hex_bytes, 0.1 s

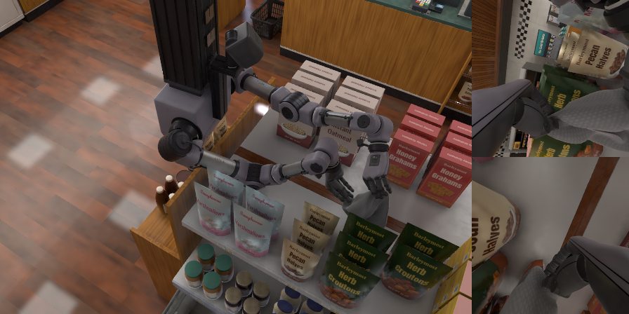R 402 1291 800, 63 43 -65, -18 89 41, 0, tips 15 36 125, 21 51 126, 5 51 127, -11 47 122, -28 48 109. L 470 1153 739, 39 77 -51, 62 18 76, 1, tips 15 -38 125, 21 -54 127, 5 -54 127, -11 -47 121, -28 -49 110. Base. Camera 2736, 0 79 61, 100 0 0

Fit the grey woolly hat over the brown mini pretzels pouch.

80B82280E7ED847835FFE80080080080080080080080080080080080080080080082C80F820800819812FFF800800800800800800800800800800800800800800800800800800
